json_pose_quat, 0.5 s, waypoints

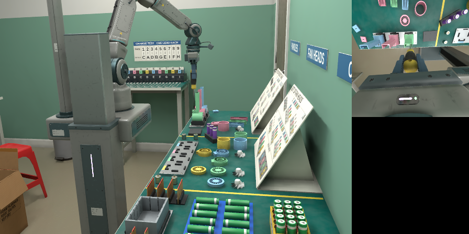R 407 -297 1064, -1 -1 -100, -100 -4 1, 31. Base. Camera -1285 -549 1285, 95 20 -24, 20 -98 -4
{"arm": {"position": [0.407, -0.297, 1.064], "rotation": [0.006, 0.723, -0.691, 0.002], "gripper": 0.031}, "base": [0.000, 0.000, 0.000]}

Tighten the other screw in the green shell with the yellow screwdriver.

{"arm": {"position": [0.410, -0.294, 1.063], "rotation": [0.005, 0.985, -0.170, 0.005], "gripper": 0.000}}
